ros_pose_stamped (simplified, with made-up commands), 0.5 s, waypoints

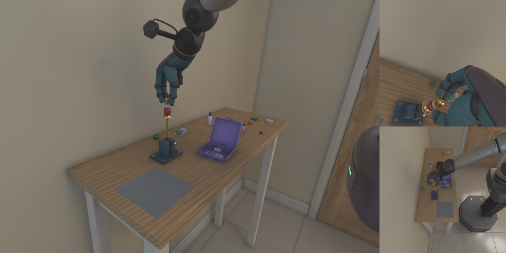R 590 68 180, -2 0 -100, 95 -31 -2, 23, tips 15 28 124, 24 65 125, 6 66 125, -10 40 66, -22 40 58. Base. Camera 189 494 322, 56 -75 -35, -79 -61 5
pose: {position: {x: 0.5897, y: 0.0684, z: 0.1803}, orientation: {x: -0.808, y: -0.589, z: 0.007, w: 0.005}}
gripper: {position: 0.0227}
thumb: {thumb_x: 0.0149, thumb_y: 0.0280, thumb_z: 0.1243}
index: {index_x: 0.0241, index_y: 0.0655, index_z: 0.1250}
middle: {middle_x: 0.0059, middle_y: 0.0658, middle_z: 0.1249}
ring: {ring_x: -0.0099, ring_y: 0.0400, ring_z: 0.0657}
little: {little_x: -0.0220, little_y: 0.0396, little_z: 0.0580}
base: {forward: 0.0000, left: 0.0000, turn_left: 0.000}

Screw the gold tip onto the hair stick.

pose: {position: {x: 0.5909, y: 0.0668, z: 0.1843}, orientation: {x: -0.570, y: -0.822, z: 0.002, w: -0.001}}
thumb: {thumb_x: 0.0150, thumb_y: 0.0279, thumb_z: 0.1243}
index: {index_x: 0.0240, index_y: 0.0662, index_z: 0.1249}
middle: {middle_x: 0.0057, middle_y: 0.0657, middle_z: 0.1250}
ring: {ring_x: -0.0099, ring_y: 0.0397, ring_z: 0.0661}
little: {little_x: -0.0214, little_y: 0.0386, little_z: 0.0597}
base: {forward: -0.0002, left: 0.0000, turn_left: 0.000}
